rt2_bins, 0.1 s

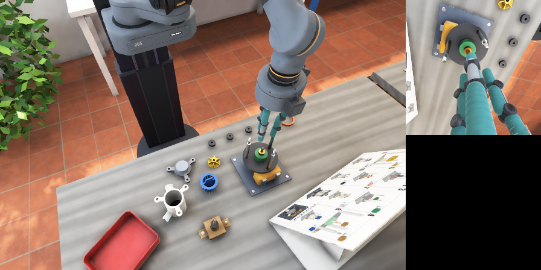R 587 206 1034, -1 -1 -100, -50 -86 2, 28. Base. Camera 894 -88 1581, -55 20 -81, 39 92 -4

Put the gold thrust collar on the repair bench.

0 129 129 112 128 128 128 199 128 128 128
